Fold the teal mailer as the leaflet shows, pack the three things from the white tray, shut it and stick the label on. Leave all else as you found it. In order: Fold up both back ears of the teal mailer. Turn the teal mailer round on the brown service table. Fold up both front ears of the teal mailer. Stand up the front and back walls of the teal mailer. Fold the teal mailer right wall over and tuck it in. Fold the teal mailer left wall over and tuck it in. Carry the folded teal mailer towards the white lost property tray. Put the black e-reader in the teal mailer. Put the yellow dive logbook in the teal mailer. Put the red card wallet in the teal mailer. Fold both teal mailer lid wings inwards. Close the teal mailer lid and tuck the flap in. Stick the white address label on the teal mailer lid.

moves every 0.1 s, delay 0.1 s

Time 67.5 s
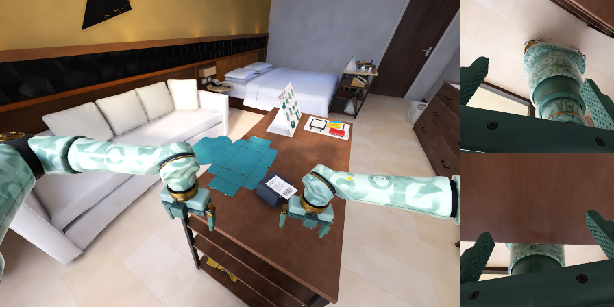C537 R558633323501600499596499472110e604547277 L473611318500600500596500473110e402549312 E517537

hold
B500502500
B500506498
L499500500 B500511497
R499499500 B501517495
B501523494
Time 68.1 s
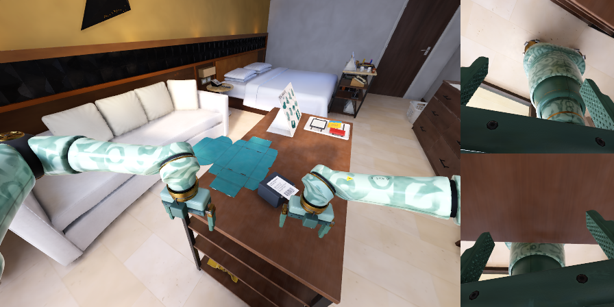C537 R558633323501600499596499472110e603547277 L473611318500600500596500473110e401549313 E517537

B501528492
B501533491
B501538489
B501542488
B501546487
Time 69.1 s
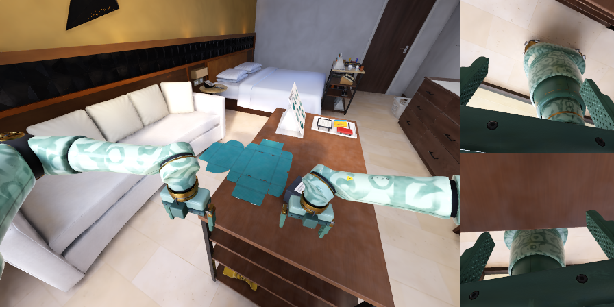C537 R558633323501600499596499472110e604547277 L473612318500600500596500473110e402549312 E517537

B502560483
B503560483
B503560483
B502560484
B502558484
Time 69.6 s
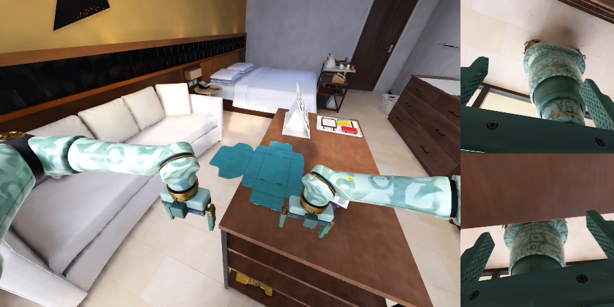C537 R558633323501600499596499472110e604547277 L473612318500600500596500473110e402549312 E517537

B502556484
B502553485
B502551486
B501548487
B501544488
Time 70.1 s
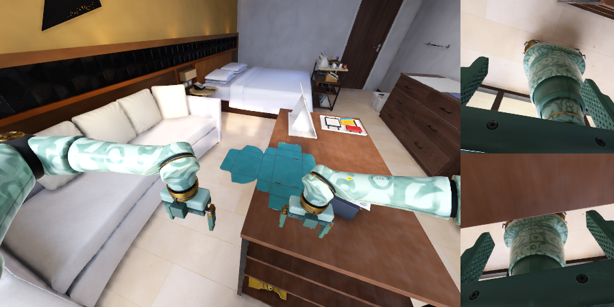C537 R558633323501600499596499472110e604547277 L473612318500600500596500473110e402549312 E517537

B501539489
B501534490
B501529492
B501524493
B501519495
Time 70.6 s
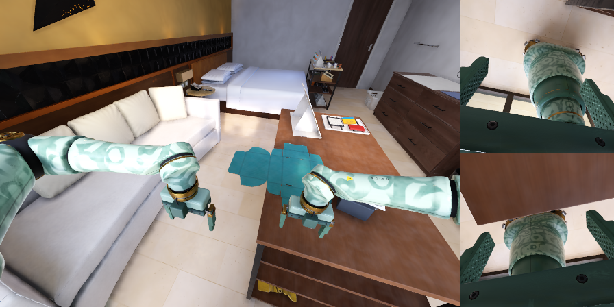C537 R558633323501600499596499472110e604547277 L473612318500600500596500473110e402549312 E517537

B500513497
B500507498
B500503498
B500504495
B500508490
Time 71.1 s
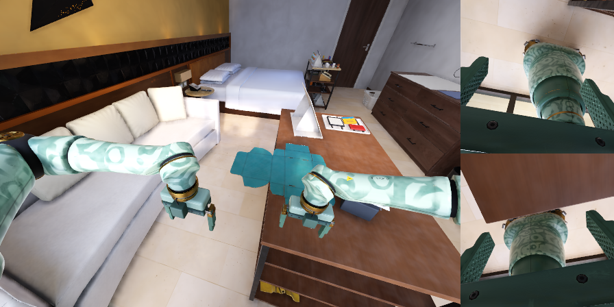C537 R558633323501600499596499472110e603547277 L473611318500600500596500473110e401549312 E517537

B500512485
B500516479
B501521473
B501525467
B501529462
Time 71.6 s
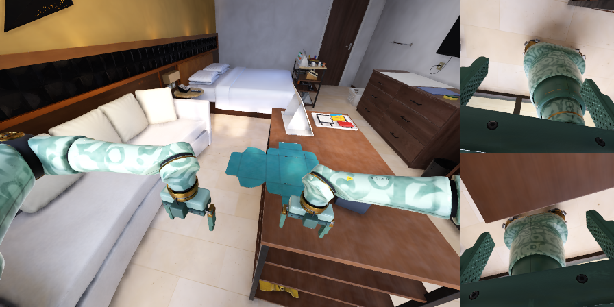C537 R558633323501600499596499472110e603547277 L473611318500600500596500473110e402549312 E517537

B501534458
B502537453
B502540448
B502544444
B502547440
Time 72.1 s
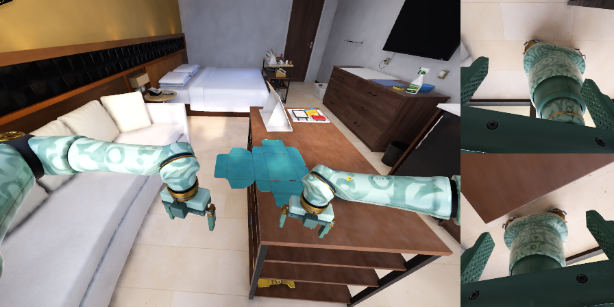C537 R558633323501600499596499472110e603547277 L473611318500600500596500473110e401549312 E517537

B503550436
B503552434
B503554431
B504556428
B504558426
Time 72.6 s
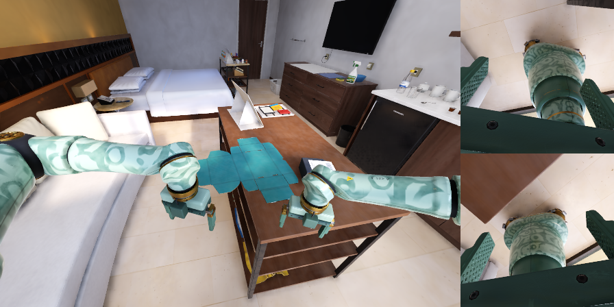C537 R558633323501600499596499472110e603547277 L473611318500600500596500473110e402549313 E517537

B504559424
B504560423
B504561423
B504561423
B505561422
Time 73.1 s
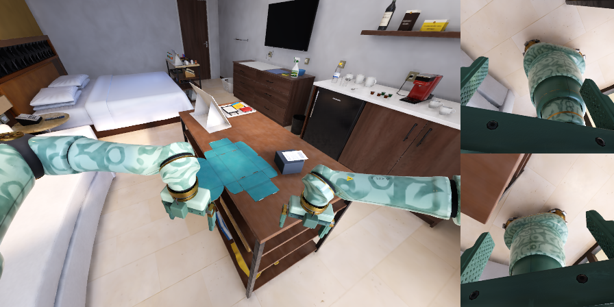C537 R558633323501600499596499472110e604547277 L473611318500600500596500473110e402549313 E517537

B505560423
B504559424
B504558425
B504557427
B503555429
